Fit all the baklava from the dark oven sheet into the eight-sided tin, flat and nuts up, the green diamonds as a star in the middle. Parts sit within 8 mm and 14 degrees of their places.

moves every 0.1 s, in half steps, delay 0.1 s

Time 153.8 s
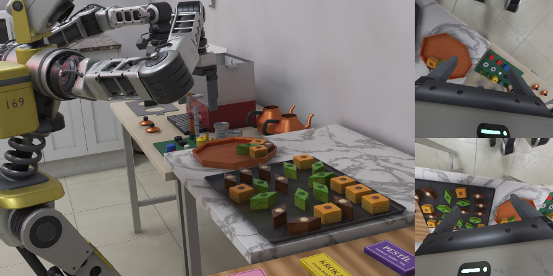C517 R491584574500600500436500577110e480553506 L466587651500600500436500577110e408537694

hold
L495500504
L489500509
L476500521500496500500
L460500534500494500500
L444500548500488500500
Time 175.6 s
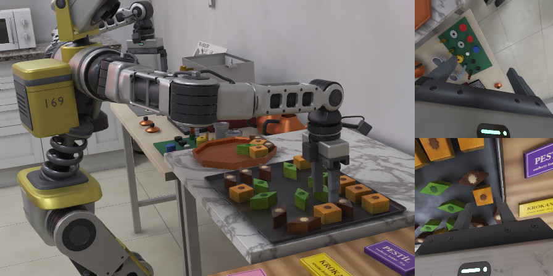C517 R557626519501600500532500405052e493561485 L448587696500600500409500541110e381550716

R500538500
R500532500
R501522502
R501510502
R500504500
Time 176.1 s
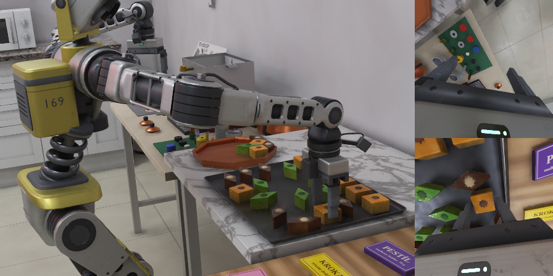C517 R556634519500600500532500405052e494562486 L448587696500600500409500541110e381550716

hold
hold
R500500500499502503482
hold
R500498500500500500500
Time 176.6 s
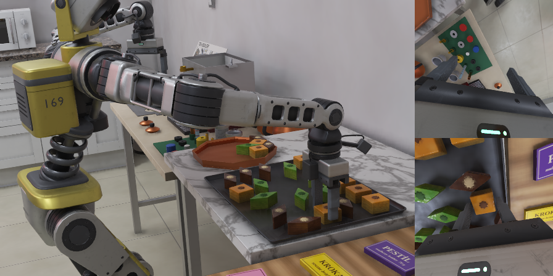C517 R556635519499600500532500405043e494562486 L448587696500600500409500541110e381550716

hold
R500500500
hold
hold
R500490500
R500476500
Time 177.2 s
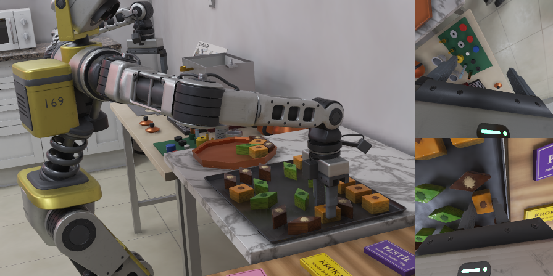C517 R556635519500600500532500405036e494562486 L448587696500600500409500541110e381550716

R500458504
R498448512
R491450536
R482460563
R478474589
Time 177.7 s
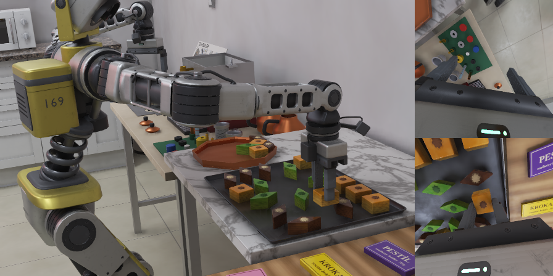C517 R556624522500600500532500405036e494561486 L448587696500600500409500541110e381550716

R472486602e533502523
R471494609e541504531
R471498611e546502540
R471500611e547508548
R471500609e547510552
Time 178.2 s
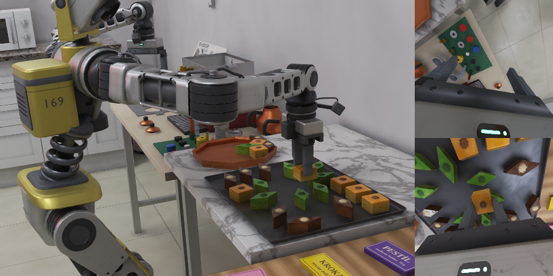C517 R549621549500600500532500405036e503562493 L448587696500600500409500541110e381550716

R469502610e551508561
R471500609
R471498611
R471498611
R471502609
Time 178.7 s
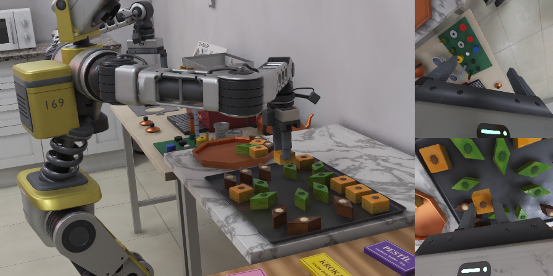C517 R541620578500600499532499405036e516564510 L449587696500600500409500541110e381551716

R471502609
R471500609
R471498609
R471498609
R471500611
